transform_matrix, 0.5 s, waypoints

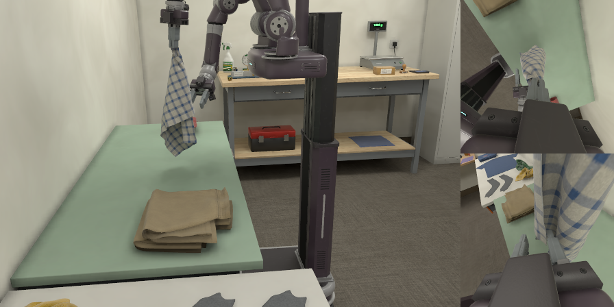R 374 65 426, 29 80 -52, 94 -33 2, 40. L 444 94 658, 10 -1 -100, 82 -57 9, 3. Base. Camera 330 1670 759, -5 -95 -32, -100 6 -2
right matrix: 0.163 0.942 0.293 0.374 0.498 -0.335 0.800 0.065 0.851 0.015 -0.524 0.426; gripper: 0.040
left matrix: 0.565 0.819 0.097 0.444 0.824 -0.567 -0.013 0.094 0.044 0.087 -0.995 0.658; gripper: 0.003
base: 0.000 0.000 0.000

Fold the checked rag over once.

right matrix: 0.162 0.942 0.295 0.380 0.499 -0.336 0.799 0.082 0.851 0.017 -0.524 0.414
left matrix: 0.565 0.820 0.096 0.443 0.824 -0.566 -0.013 0.094 0.044 0.086 -0.995 0.659; gripper: 0.002
